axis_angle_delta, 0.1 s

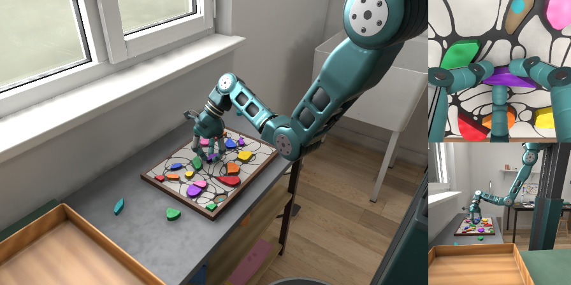R 487 -62 815, 0 1 -100, -52 -85 0, 22, tips 0 -16 152, 18 10 152, -17 10 153. Base. Camera -17 576 1447, 49 -65 -58, -80 -60 -1

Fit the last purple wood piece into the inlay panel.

position: 0.0 0.0 0.0; gripper: 2.6; thumb: 0.0 -0.2 0.0; index: 0.2 0.1 0.0; middle: -0.2 0.1 0.0
base: 0.0 0.0 0.0
